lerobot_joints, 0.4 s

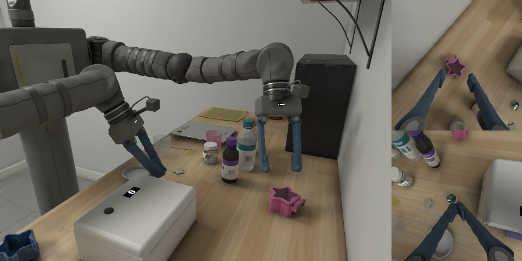R joints 78 27 -84 116 -154 96 31, 524 11 56, 44 24 -87, 49 -87 0, 0. L joints 81 11 -52 33 -140 96 -67, 792 135 95, 26 -35 -90, -80 -60 1, 57. Camera 920 -419 385, -51 78 -35, 84 55 0
{"right_j1.pos": 77.8, "right_j2.pos": 27.0, "right_j3.pos": -83.9, "right_j4.pos": 116.1, "right_j5.pos": -154.3, "right_j6.pos": 95.8, "right_j7.pos": 31.1, "right_grip.pos": 0, "left_j1.pos": 80.7, "left_j2.pos": 10.7, "left_j3.pos": -51.5, "left_j4.pos": 32.8, "left_j5.pos": -139.7, "left_j6.pos": 96.5, "left_j7.pos": -66.8, "left_grip.pos": 46}

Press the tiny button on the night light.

{"right_j1.pos": 77.2, "right_j2.pos": 25.6, "right_j3.pos": -84.0, "right_j4.pos": 112.8, "right_j5.pos": -154.1, "right_j6.pos": 94.2, "right_j7.pos": 30.0, "right_grip.pos": 0, "left_j1.pos": 80.6, "left_j2.pos": 10.8, "left_j3.pos": -51.5, "left_j4.pos": 33.0, "left_j5.pos": -139.8, "left_j6.pos": 96.3, "left_j7.pos": -66.6, "left_grip.pos": 46}
